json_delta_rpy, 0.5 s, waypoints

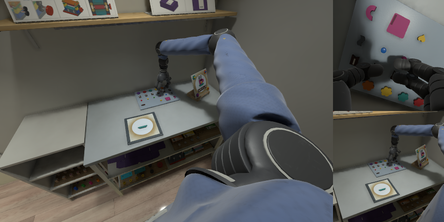R 849 -663 856, 2 3 -100, -2 100 3, 17, tips 0 -21 159, 15 18 160, -15 19 160. Camera 119 -64 1493, 54 -48 -69, -66 -75 0

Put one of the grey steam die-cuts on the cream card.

{"arm": {"position": {"x": 58.9, "y": -94.0, "z": -9.2}, "rotation": {"roll": -1.2, "pitch": -0.6, "yaw": -17.1}, "grip": 0.12, "thumb": {"thumb_x": 0.0, "thumb_y": -0.5, "thumb_z": 0.3}, "index": {"index_x": 0.0, "index_y": 0.1, "index_z": -0.1}, "middle": {"middle_x": 0.0, "middle_y": 0.1, "middle_z": -0.1}}}
